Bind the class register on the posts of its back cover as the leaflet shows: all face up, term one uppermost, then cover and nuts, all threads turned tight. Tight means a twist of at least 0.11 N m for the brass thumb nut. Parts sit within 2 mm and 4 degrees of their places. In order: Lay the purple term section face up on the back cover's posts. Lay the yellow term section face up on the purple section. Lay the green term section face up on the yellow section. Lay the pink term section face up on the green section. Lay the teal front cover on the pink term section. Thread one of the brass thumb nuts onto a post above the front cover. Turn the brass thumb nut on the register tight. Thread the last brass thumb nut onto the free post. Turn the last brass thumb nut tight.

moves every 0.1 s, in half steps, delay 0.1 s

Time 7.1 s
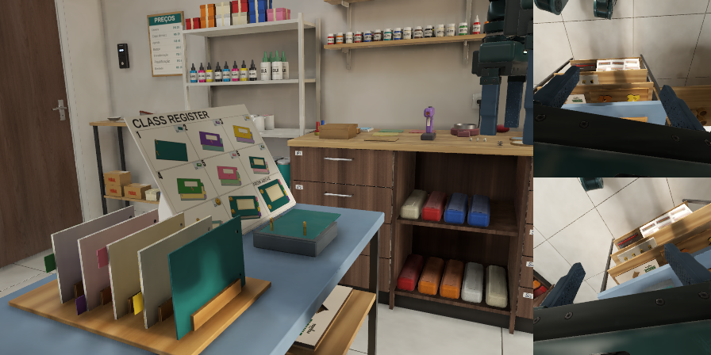C513 R591529425500600501432500427110e643491476 L565521349500600499432500426110e561464274

hold
B504500500
B513499499
B526498498
B538497497
B549496497
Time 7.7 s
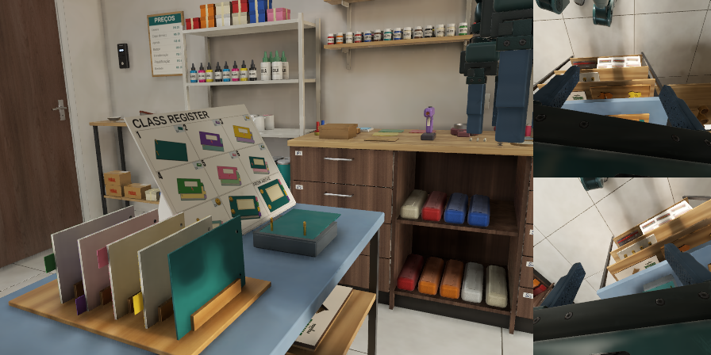C513 R585529432500600501431500427110e636491483 L558521356500600499432500427110e554464282

B556496496
B560496496
B562495496
B561495496
B556496496
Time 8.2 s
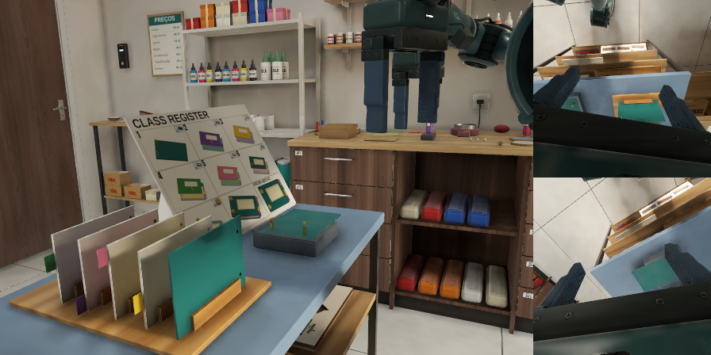C513 R563529458500600501430500428110e616491508 L535521383500600499431500428110e530464308

B549496497
B540497497
B529498498
B516499499
hold
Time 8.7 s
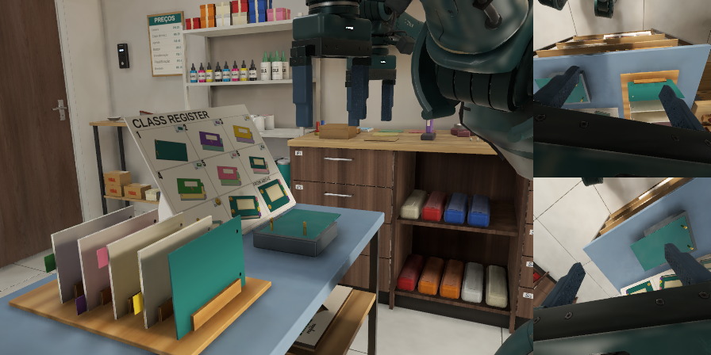C513 R550529474500600500430500429110e604491523 L522521398500600499430500429110e516464324

hold
hold
hold
hold
hold
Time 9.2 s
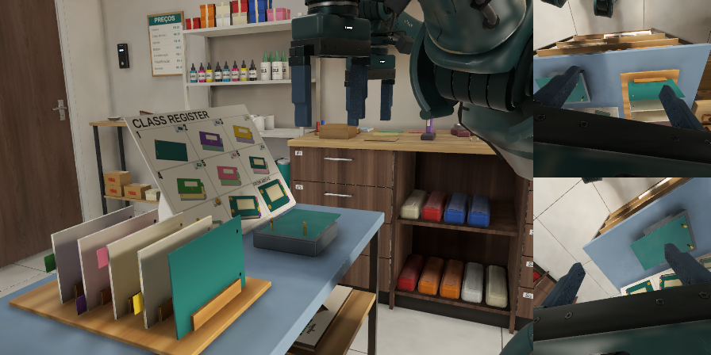C513 R551529473500600501430500429110e604491523 L523521398500600499430500429110e516464323

hold
hold
L497500501500498500500
L496498500503492499500
L493498501503486499500
L489496503503482499500
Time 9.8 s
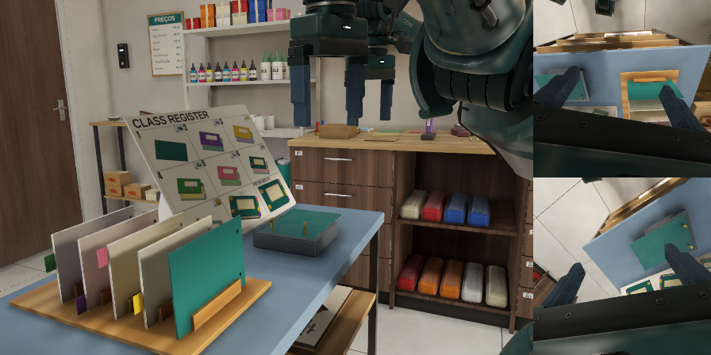C513 R551529473500600501430500429110e604491523 L522520398500600501434501425110e516465323

L487494504505476498500
L483494503508470497500
L479494502509464496500
L476494503508458493500e497522489
L473494504508454493500e495524488
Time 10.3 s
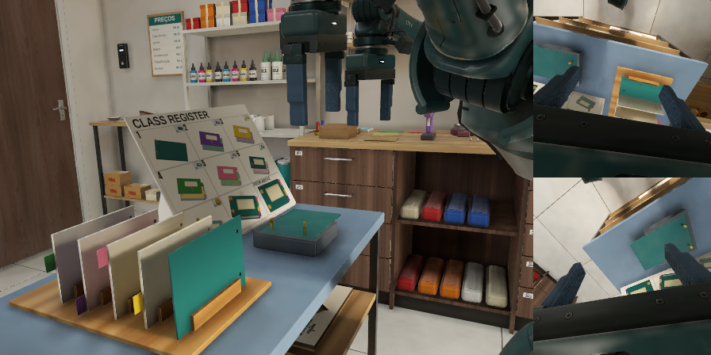C513 R551529473500600501430500429110e604491523 L516519399503600508461509408110e516469320

L469494504509450491500e497526487
L467494503510444489500e497528487
L465494502511440488500e496534487
L461496502510438485500e495534488
L459500501509436482500e493534492
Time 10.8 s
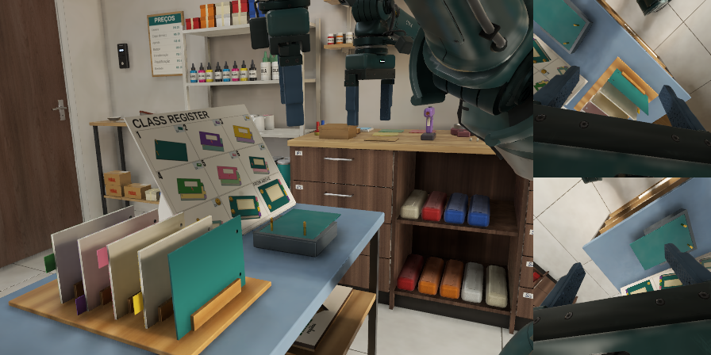C513 R551529473500600501430500429110e604491523 L507517400507598520515519403110e515478316

L459502501508432480500e492536494
L456506502505430478500e487540495
L456508502504428475500e485540499
L455512504503426472500e485542499
L455514504502426470500e485540503
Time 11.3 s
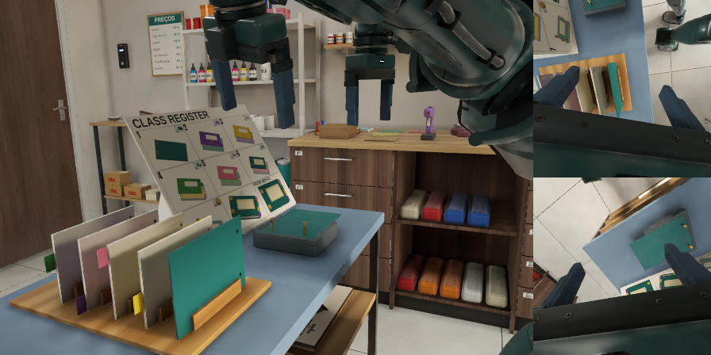C513 R551529473500600501430500429110e604491523 L495519401511594532576512437110e511489315

L456518507500426469500e483538507
L457522509497426467500e478540511
L458524512495428466500e476534517
L459528515493428465500e475530519
L460528517490428463500
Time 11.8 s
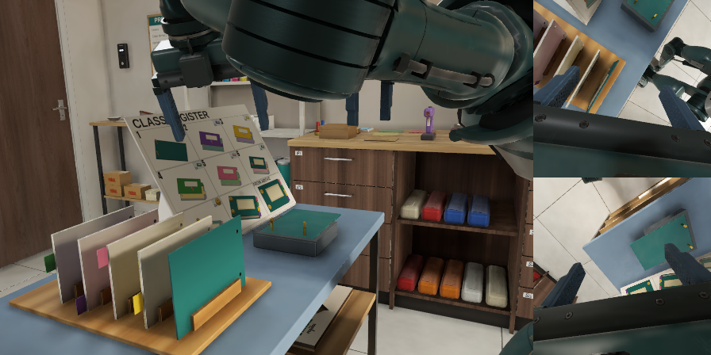C513 R551529473500600501430500429110e604491523 L483525404517591539598481501110e506499319

L461530518487428464500
L465532520484430465500e475524527
Re501498498 L466532523482432469500e476516530
Re501500498 L466530523480432469500e475510532
L466526523478432473500e474506534
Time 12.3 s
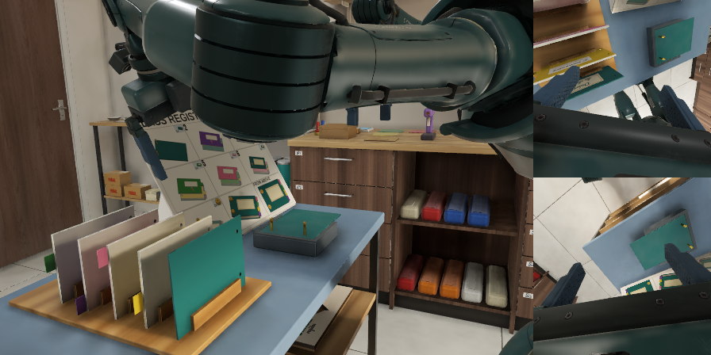C513 R551529473500600501430500429110e604491523 L473533410521590537565459564110e498505327

L468528522477434475500e474504534
L471526521476436476500e475500535
L470522518476438481500e478496534
Re500500500 L471520517474438485500e480490535
L469516516475438487500e480490535
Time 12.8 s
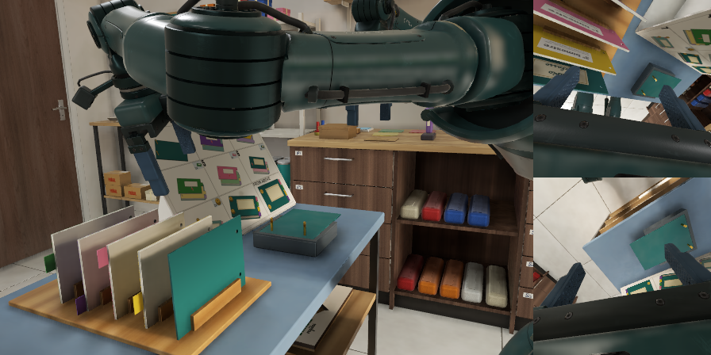C513 R551529473500600501430500429110e604491523 L464540415520594528506470595110e492504337

Re502500501 L469512513475440492500e483486534
L470510510477444493500e486482531
L471506508479446496500e489482530
L471504503480448499500e492478525
L470500501481450502500e492478525
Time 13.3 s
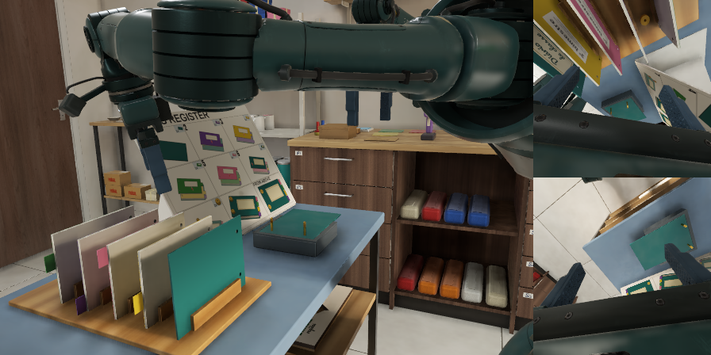C513 R551529473500600501430500429110e604491523 L456542418514598516454492588110e488499346

L470496501482454504500e492482525
L473496500484456505500e493482523
L477494497487460504500e498478517
L478492495488464505500e500478513
L479490496490468506500
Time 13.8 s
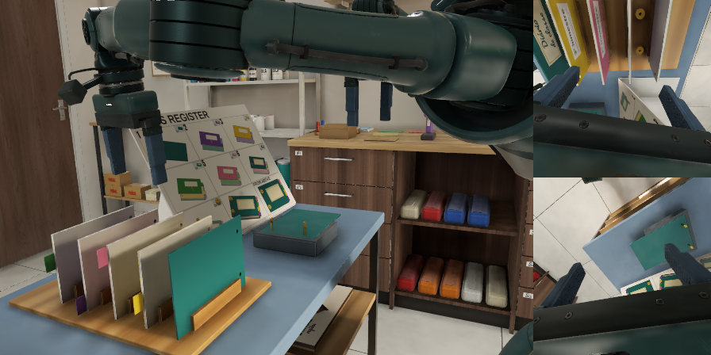C513 R551529473500600501430500429110e604491523 L449541417505600506422500563110e487494352

L482492495493474505500
L484494496493478505500
L487494498494482504500e499488511
L492494498496488503500e502484505
L495496497498492504500e503490499
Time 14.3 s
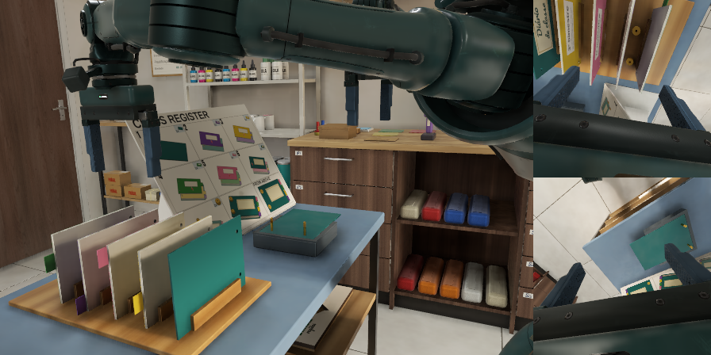C513 R551529473500600501430500429110e604491523 L445539416501600500411501546110e487491354

hold
hold
R496502498496502498460 L500502500500500500460
R481508488479512496460e502500501 L500504500500500500460
R463516476460524495460e499514502 L500506500500500500460
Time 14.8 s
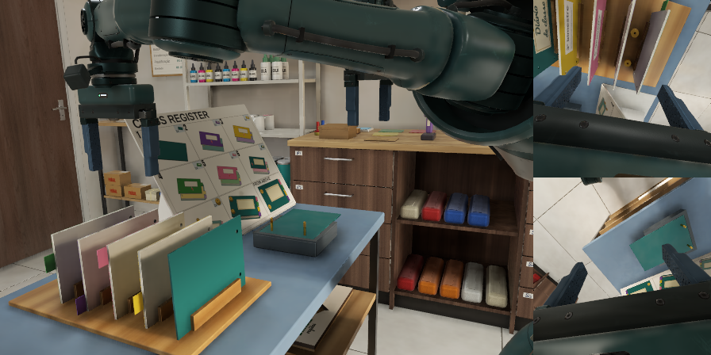C513 R549530472501600494427497432095e604491523 L445539416500600500411500545097e487490354

R447520468444534491500 L500510500500502500460
R438520464434538489500 L500512500500502500460
R432520463431540489500e488590496 L500514500500500500460
R431518464431540489500e491596491 L500514500500500500460
R430516466431540489500e499592488 L500512500500500500467
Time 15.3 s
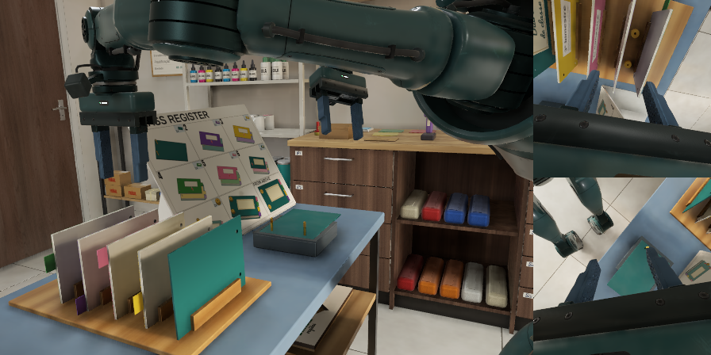C513 R532535462498579438408475471064e601510522 L445542416500600500411500545052e486491354

R429514468431542489500 L500512500
R428514470431542489500 L501512498
R427512472431540489500 L501510498
R425512475431540489500 L500510500
R428512479434540489500 L500508500
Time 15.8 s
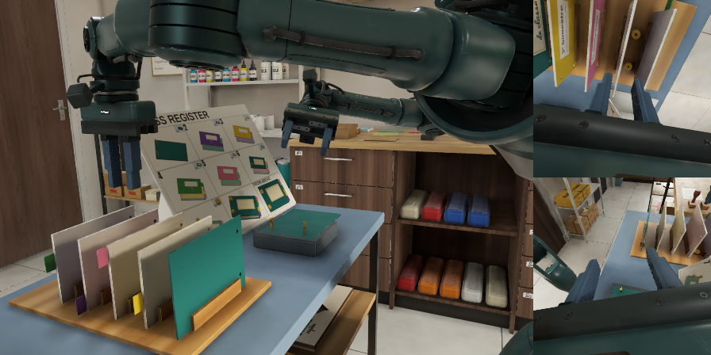C513 R513540454473527408404484524064e601535514 L445545416500600500411500545028e486492354

R440510485446534492500 L500506500
R456506489460526495500 L500504500
R476504494477514497500
hold
hold
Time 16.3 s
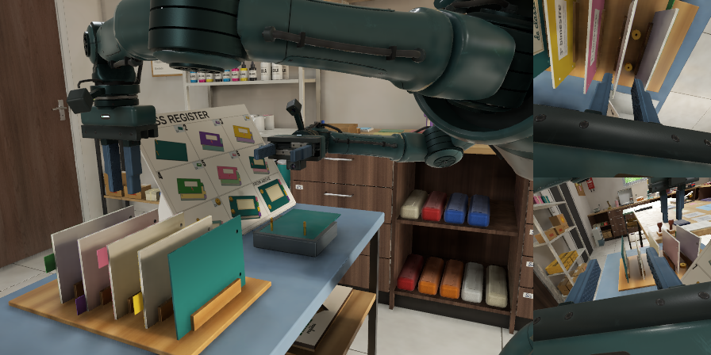C513 R503542452456500410410500544064e601547506 L445546416500600500411500545028e486493354

hold
hold
hold
R501498498
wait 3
L503524499499500497500
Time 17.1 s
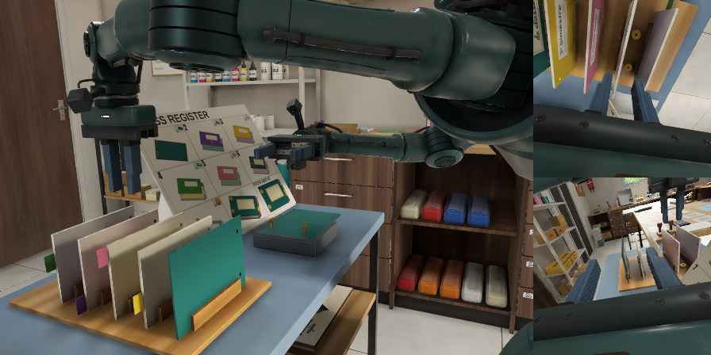C513 R503541451456500410410500544064e601547506 L445546416500600500411500545028e486493354

L505550496
L505558496
L502552496
L502546501
L500538500
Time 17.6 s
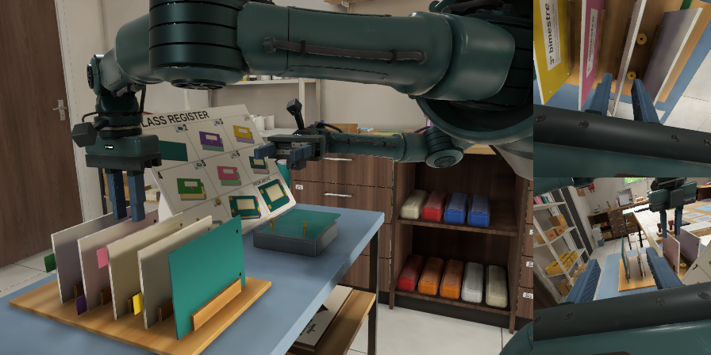C513 R503541451456500410410500544064e601547506 L445560416501600500411501545028e486497353

L500522500
hold
hold
hold
L500500500500500500472
hold
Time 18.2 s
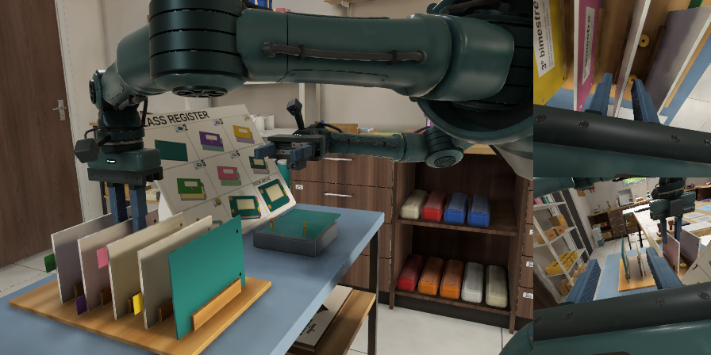C513 R503541451456500410410500544064e601547506 L445563416501600500411501545028e486498353

hold
hold
hold
hold
hold
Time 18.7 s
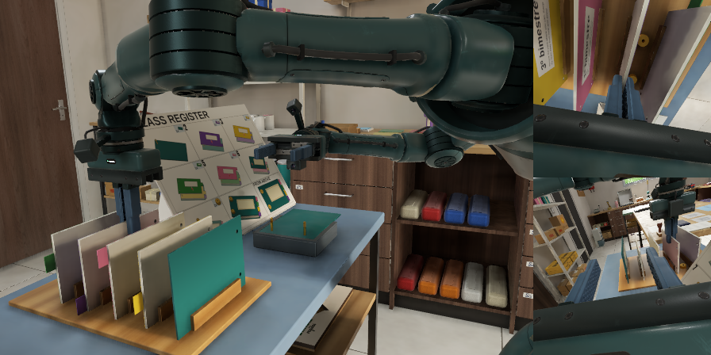C513 R503541451456500410410500544064e601547506 L445563416501600500411501545003e486498353

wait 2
L500462500
L500422500
L502388501
L504374502500508500500
L518386505500538500500
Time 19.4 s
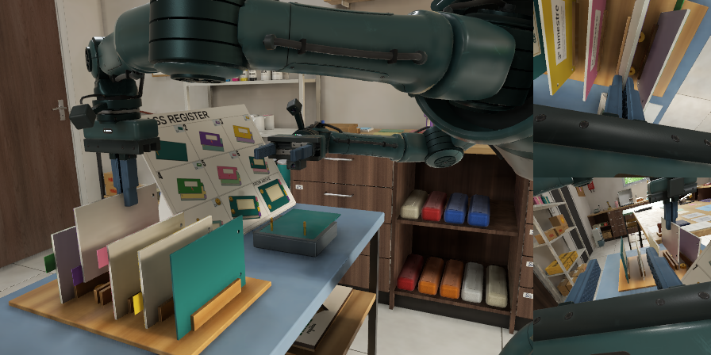C513 R503541451456500410410500544064e601547506 L446544415501600500411501546003e487492353

L533412506498572499500
L544450507498596499500e505482494
L550480508501606498500e505494487
L553496507501610498500e505502482
L551498506500610500500e503500490
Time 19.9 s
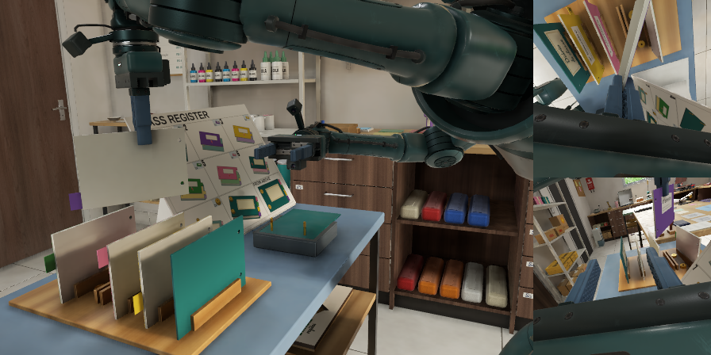C513 R503541451456500410410500544064e601547506 L456528417501600500471501596003e488488351

L550496508500610500500
L552494509501610498500
L552496509501612498500
L552500509498612499500
L551504506500610500500
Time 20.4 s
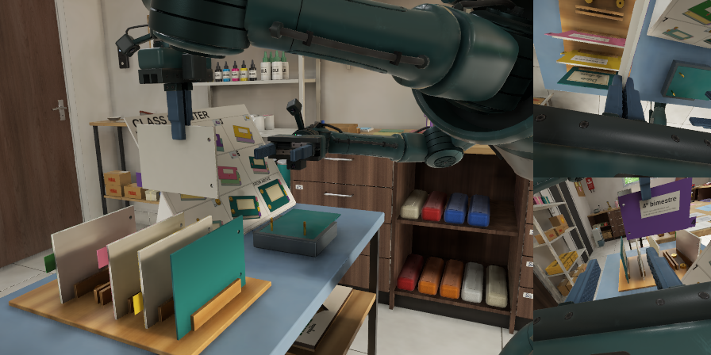C513 R503541451456500410410500544064e601547506 L471527419500600500569500572003e488490349

L550510508501610498500e502500496
L550516508501610498500e502500496
L550520508500608500500e500506496
L544518507500592500500e499506497
L531514505500568500500
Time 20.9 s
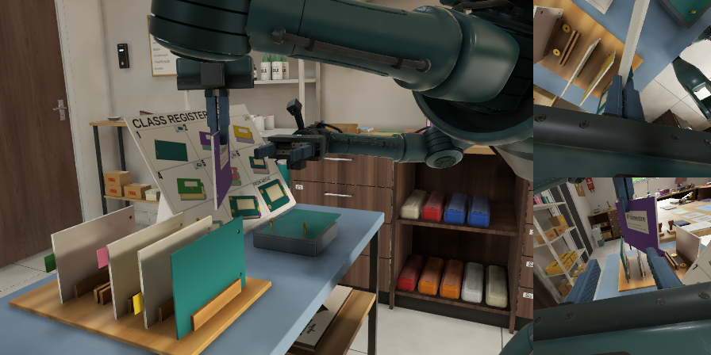C513 R503541451456500410410500544064e601547506 L484531421499600500597501477003e489491348

L517508502501536498500
L506502501501512498500
hold
hold
R482508473500502500460
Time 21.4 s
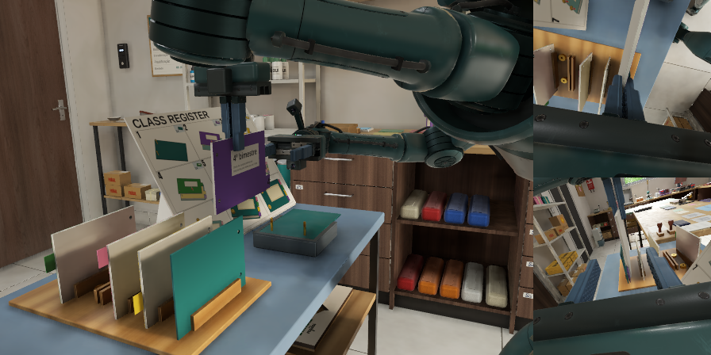C513 R503541451456500410410500544064e601547506 L488532421500600500589500455003e489491347

R467514447502502501460
R468510441502500501460 L498500499
R475504451502500501460
R487500473500500500460
R496500491500500500465
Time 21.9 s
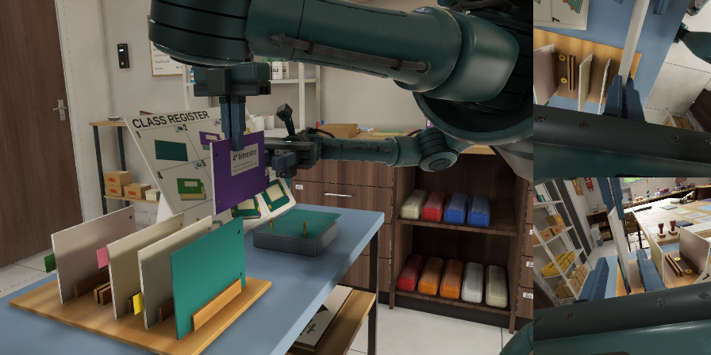C513 R496543439455500410411499545031e594548499 L488532421500600500589500455003e489491348

hold
hold
hold
hold
L500500500500500500525
